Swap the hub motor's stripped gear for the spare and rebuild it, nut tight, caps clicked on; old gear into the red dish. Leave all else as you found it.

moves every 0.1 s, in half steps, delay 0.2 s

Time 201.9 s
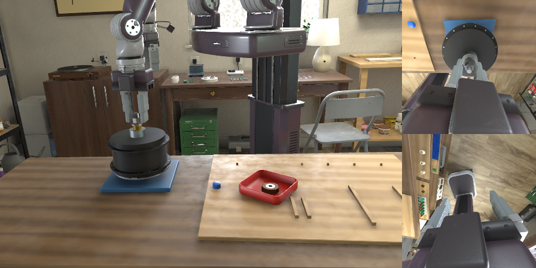C519 R455546573500600500456500590094e474424587 L458564464500600499401500516030e496454490

L502498501498388499500
L502498501498396499500
L502498501500434500500
L502498501500476500500
L502498501500496500500
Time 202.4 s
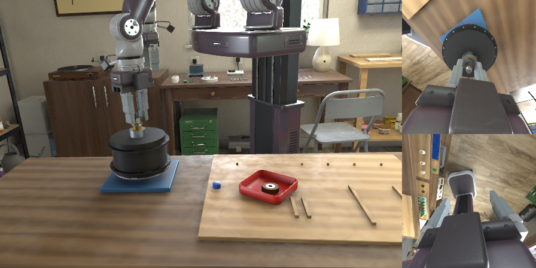C519 R455546573500600500456500590094e474424587 L458564464501600499435500424030e495454490

L502498501500500500470
hold
hold
hold
hold
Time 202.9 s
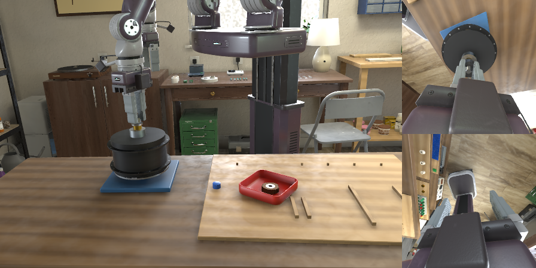C519 R455546573500600500456500590094e474424587 L458564464501600500444500417019e495454490

hold
L502498504500548500500
L502498504500594500500
Re497500498 L502498504502612501500e505506503
L502498504502612501500
L502498504502612501500
L502498504502614501500
